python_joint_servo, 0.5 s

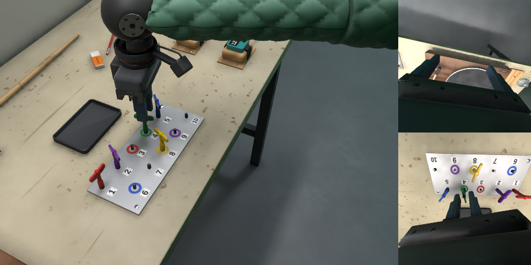R joints 85 39 -79 76 84 -96 22, 949 -287 73, 0 0 -100, -25 97 0, 20. L joints 81 42 -60 105 -91 115 -119, 753 201 212, 0 0 -100, 0 100 0, 110. Torso joints 515. Camera 632 128 576, 29 -60 -74, -90 -44 1
right.servo_j([1.489, 0.672, -1.377, 1.318, 1.467, -1.682, 0.385])
right.gripper.move(0.020)
left.servo_j([1.413, 0.732, -1.039, 1.839, -1.586, 2.008, -2.073])
left.gripper.move(0.110)
torso.move(0.515)

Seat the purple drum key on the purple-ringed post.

right.servo_j([1.493, 0.577, -1.350, 1.307, 1.455, -1.715, 1.001])
left.servo_j([1.413, 0.731, -1.039, 1.838, -1.585, 2.008, -2.073])
